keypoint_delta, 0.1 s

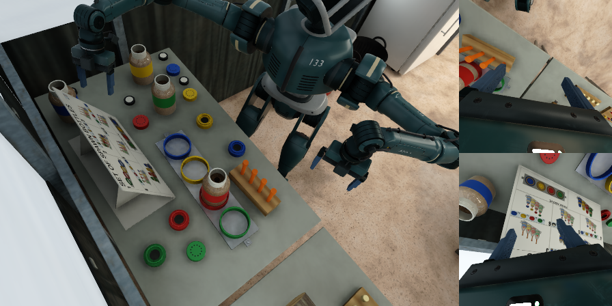R -331 744 668, -7 95 -30, 97 -1 -26, 80. L 396 753 404, 0 100 0, 84 0 -54, 110. Base. Camera 996, 10 85 52, 99 -12 0

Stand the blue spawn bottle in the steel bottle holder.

R458504523488495515475497480 B500500500
